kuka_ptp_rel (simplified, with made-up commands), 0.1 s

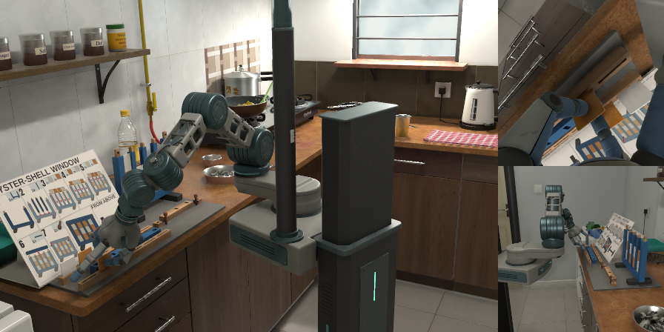R joints -11 -96 47 84 40 39 59, 261 516 874, 47 17 -87, 82 29 50, 14, tips 0 0 152, 126 0 136, 0 32 157, -127 0 135. Torso joints 587. Base. Camera -1015 1099 1548, 73 -62 -30, -66 -75 -4

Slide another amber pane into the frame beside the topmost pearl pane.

GRIP(2.7)
